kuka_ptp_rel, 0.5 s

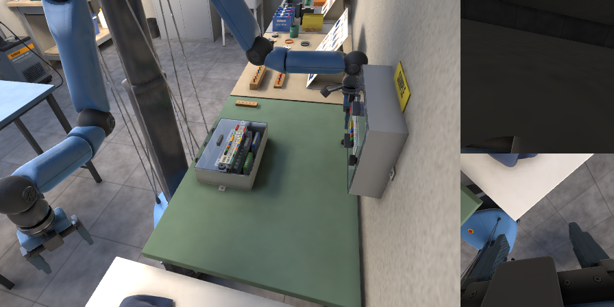R joints 48 11 96 0 -107 -48, 362 -528 132, 0 0 -100, 0 -100 0, 94. L joints 21 26 69 -1 -89 8, 579 414 107, 10 5 -99, 50 -87 0, 42. Torso joints 832. Base. Camera 925 -434 738, -58 47 -67, 68 73 -8

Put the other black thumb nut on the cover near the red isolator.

R: PTP_REL {A1 -0.08, A2 0.02, A3 -0.04, A4 -0.03, A5 0.02, A6 0.07}
L: PTP_REL {A1 0.10, A2 2.33, A3 -14.16, A4 0.06, A5 11.85, A6 0.26}
